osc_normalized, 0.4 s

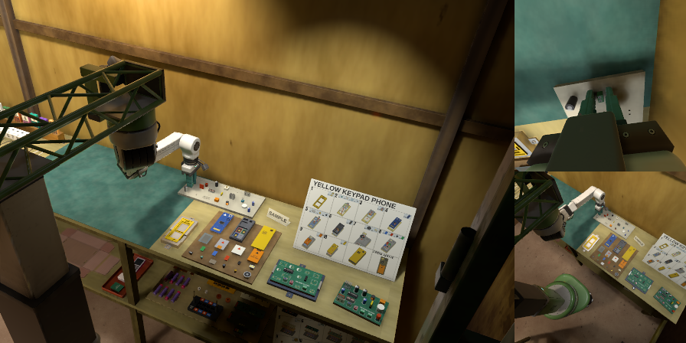R 850 148 876, 0 0 -100, 100 5 0, 22. Base. Camera -507 -770 2084, 76 32 -57, 43 -90 7

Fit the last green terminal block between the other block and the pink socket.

[0.001, 0.001, 0.003, 0.000, 0.000, 0.000, 0.83, 0.000, 0.000, 0.000]
